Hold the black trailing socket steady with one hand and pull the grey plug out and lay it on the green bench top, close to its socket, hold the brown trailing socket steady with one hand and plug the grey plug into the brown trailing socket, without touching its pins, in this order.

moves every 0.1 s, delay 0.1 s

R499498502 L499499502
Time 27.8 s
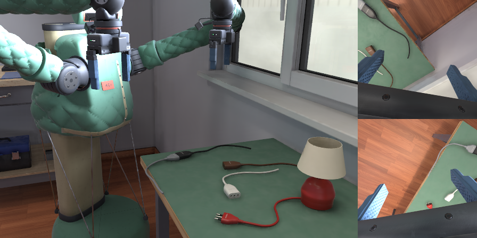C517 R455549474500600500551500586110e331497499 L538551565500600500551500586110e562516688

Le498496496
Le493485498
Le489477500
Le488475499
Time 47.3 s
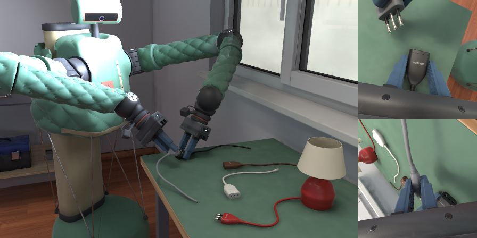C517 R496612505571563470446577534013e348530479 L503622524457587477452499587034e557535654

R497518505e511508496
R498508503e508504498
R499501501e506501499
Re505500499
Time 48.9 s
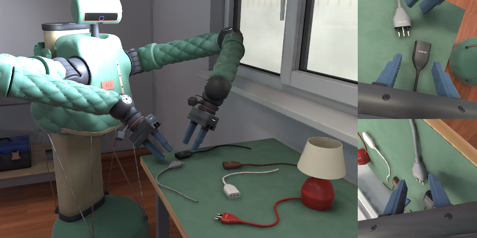C517 R490613509568568472442573536037e344534479 L511612525457587478455500589053e559533658

R503498497511499514500 L542499479500511500500e494526473
R502498498511499514504e523465508 L541500478500512500500e491527468
R501497498511499514500 L540499478500512499500e487525464
R501495498512499515503 L540500478500512499500e483525461
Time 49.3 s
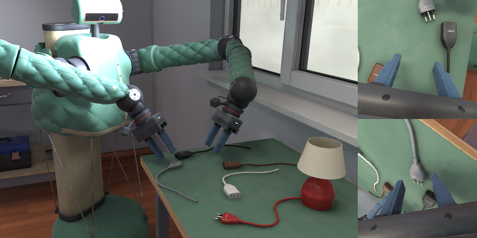C517 R491613507553583485429554546045e349520482 L529612515453587486471499596056e557541650

R501495498512499515500 L537499480499511500500e481523459
R501496499512499515504 L533500483499510500500e480524461
R501497499511498514500 L524500488500507499500
R501496499512498514503 L516500492500505499500
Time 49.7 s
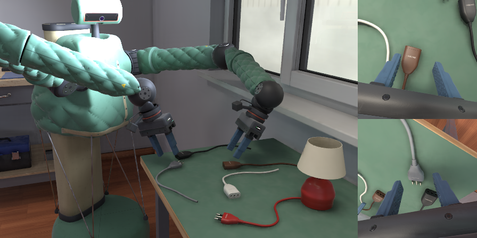C517 R492612506534594502419528552052e357510484 L545612506451587493486500599056e551548637

R501495500511499513500 L507498496
R501495500509499512500 L501498500
R501496501507499509500
R500497501505500506500
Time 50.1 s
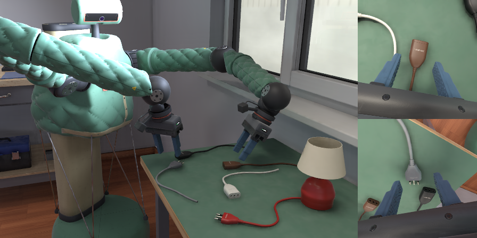C517 R493611505516597517415505553055e365510484 L548612504451587495489500599056e548551632

hold
hold
R499498501500500500500
hold
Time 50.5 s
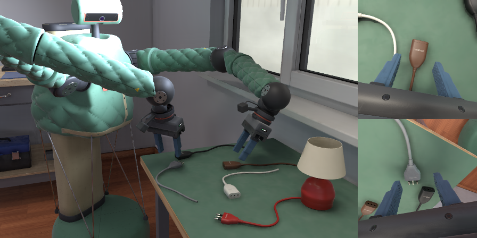C517 R493611505513597520415500553055e368510483 L547612504451587495489500599056e548551632

hold
hold
R501500501500503500500 L496502501
R503503500500506500500 L493506501500500499495
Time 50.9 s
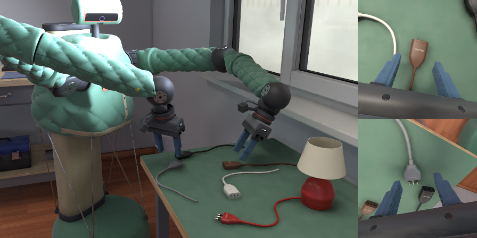C517 R493611505513597520415500553055e368511483 L548612505451587495489500599056e548551632

R505506500500509500500 L491511501
R507509500500512500493 L490513501500499500496
R507515502500509500500 L490513500
R505521505500504500492 L492512500e494512490
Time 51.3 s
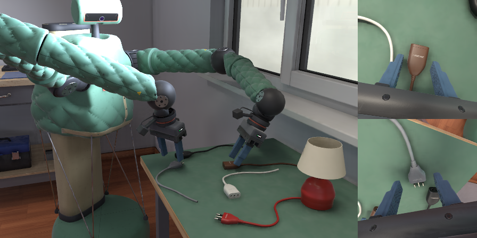C517 R496615504515597519424499565049e371509484 L544618504452588494488500599048e549553632

R503521505 L493509501e494509490
R502513504 L495505501
R500506503
R500500502 L499499502
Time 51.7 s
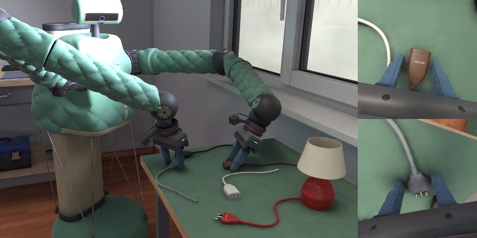C517 R497622505516597519425499566047e376510483 L541622504452588494488500599048e549554632

hold
R500500502500500500460 L500499501499500500460
R500500502500500500460 L500499501500500500460
R500500502500500500460 L500499502500500500460
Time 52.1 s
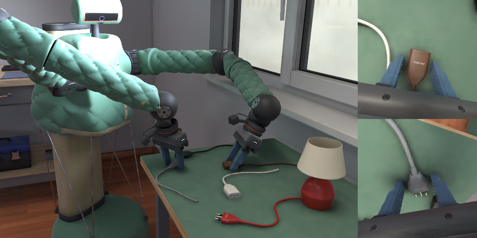C517 R497622506516597518425500566044e376510483 L541622504452587494488500599036e549554632

R500500501500500500466 L499499501500500500490
R501499501 L499499501500500500490
R507496501500501500500 L499499501500500500490
R513493500500503500500
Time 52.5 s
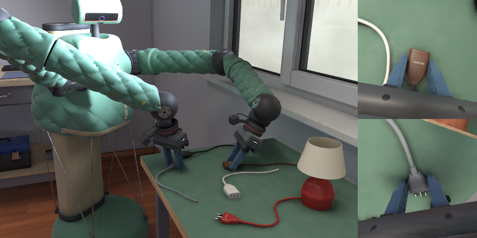C517 R498622506516597518425500566034e376510483 L541622504452587494488500599034e549554632

R517493499500507500500 L500499502
R517495499500511500500
R516497499500515500500
R516498499499517500500
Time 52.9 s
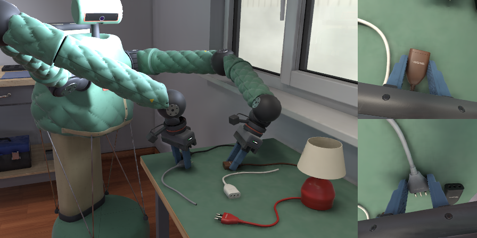C517 R505621505518597516434499575034e382508484 L541622504452587494488500599034e549555632

R517498498499516500500 L499499501
R518498498500517499500e528491508
R517498499500517499500e527492508
R516497499500517500500e524500504
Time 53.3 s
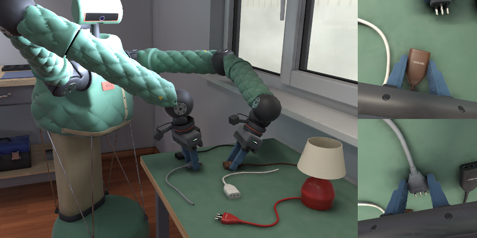C517 R512621503522597511456500590034e391502488 L541622504452587494488500599034e549554632

R516498498500516500500e520509499
R516498498500516500500e519514496
R516499499499515500500e518514496
R515500499499513500500
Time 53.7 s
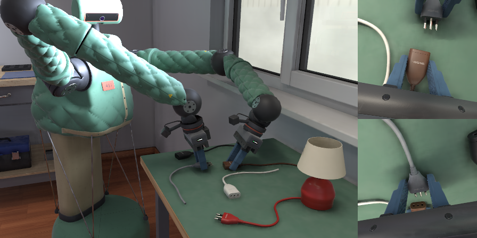C517 R520621502523597506479499598034e397501490 L541622504452587494488500599034e549554632

R515501501500507499500
R513501503500503499500
R507501502
R502499501
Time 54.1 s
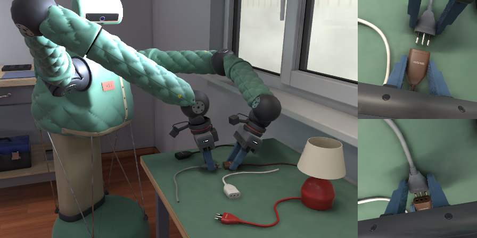C517 R526622502524597503488500599034e403502491 L541622504452587494488500599034e549555632

hold
hold
R501498501
R503497501
R504497501
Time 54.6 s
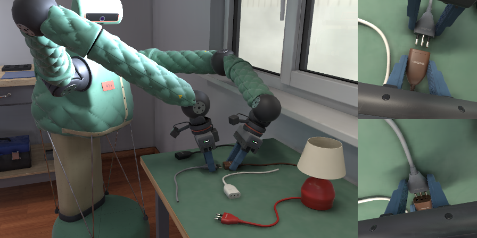C517 R526622502524597503488500599034e404502491 L541622504452587494488500599034e549555632

R505497502e510515494 L500499502
R505498503e508518492
R505499502500500500500e508518492
R505498502e509516494 L499499501
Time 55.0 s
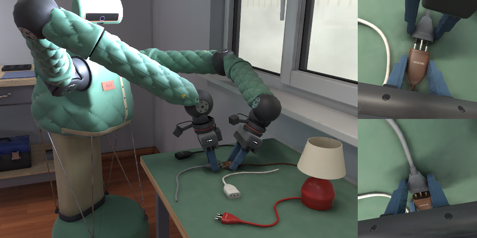C517 R528622502524597503488500599034e405504489 L541622504452587494488500599034e549554632

R505498502 L498499501
R506498502 L497499501
R507498502 L496499501
R508498502 L495499501
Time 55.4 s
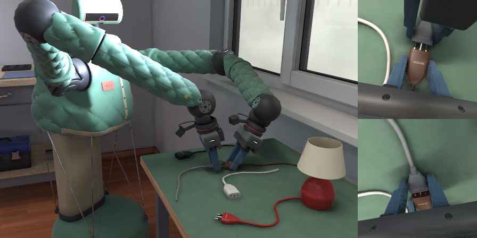C517 R530622502524597503488500599034e406506489 L542622504452588494488500599034e549554632

R507498502 L494499501
R507498502 L493499501
R509498503 L492499501
R510498503 L491499501
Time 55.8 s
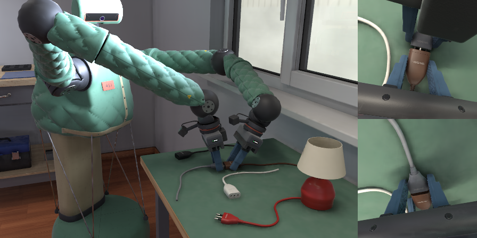C517 R532622503523597503488500599034e408507489 L542622504453588494487500599034e549554632

R511498503 L489499500499501501500
R510498502
hold
hold
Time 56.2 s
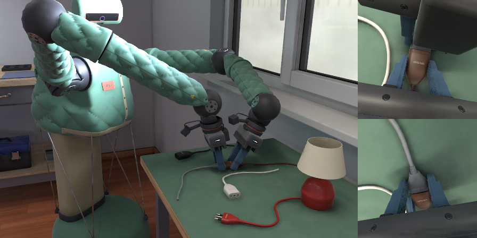C517 R533622503522598503488500599034e410507490 L542622504454589494487500599034e549553633

hold
R502498501 L492500500
R498498501500500497513 L495500501500501503513
L497499501
R499498501 L498499501
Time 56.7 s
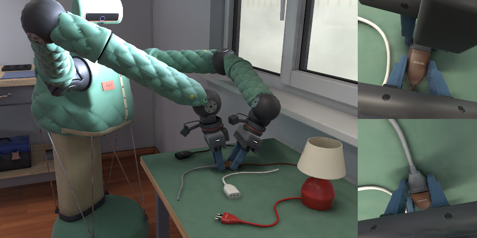C517 R533622503523597503488500599037e409507489 L542622504453588494488500599036e549554632

hold
R499497501 L500498501499500500500
R498490501500500500500 L503492502
R495480500500500500506 L507483503500500500505
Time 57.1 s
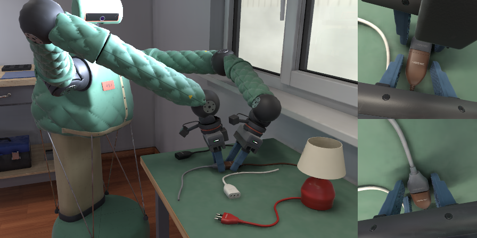C517 R533622503524597503488500599047e408507489 L541622504452588494488500599047e549555632

R492469498 L511471506e495494495
R490462494500500500515 L512462510500500500511e497489498
R490459491 L511459514e499487501
R492462489500500500504 L509462514500500500504e499489502
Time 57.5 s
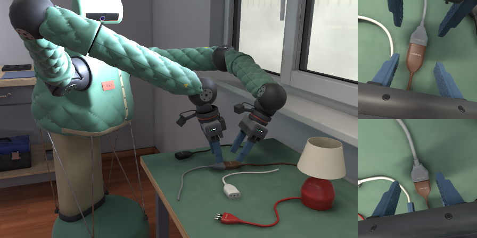C517 R530610501524597503488500599062e401503489 L546611506452588494488500599062e550549635

R494470490 L507470512e499494500
R496480493 L504480508e497497497
R498490497 L502491505e496503493
hold
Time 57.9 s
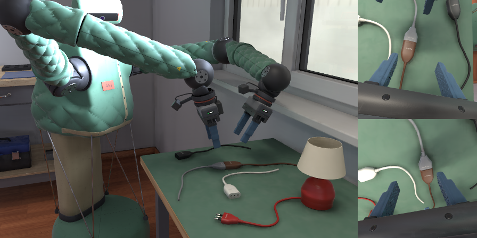C517 R527598497524597503488500599066e394501489 L549599510452588494488500599066e551542639

L500498502
hold
hold
hold
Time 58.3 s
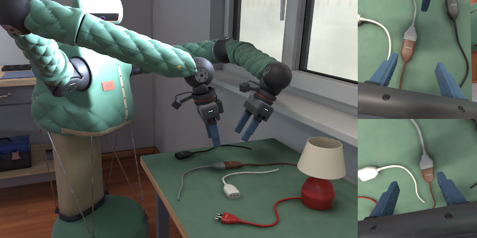C517 R527597496524597503488500599066e394501489 L549598511452588494488500599066e551542639

R499498502 L499498502
hold
hold
hold
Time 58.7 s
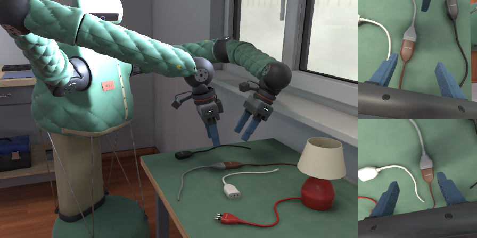C517 R527597496524597503488500599066e394501489 L549598511452588494488500599066e551541639

hold
hold
hold
hold
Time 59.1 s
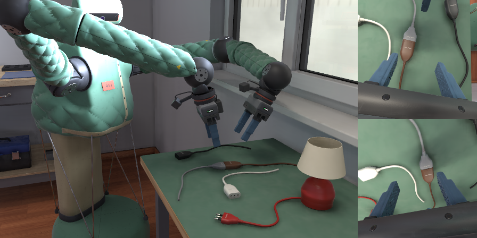C517 R527597496524597503488500599066e394501489 L549598511452588494488500599066e551541639

done
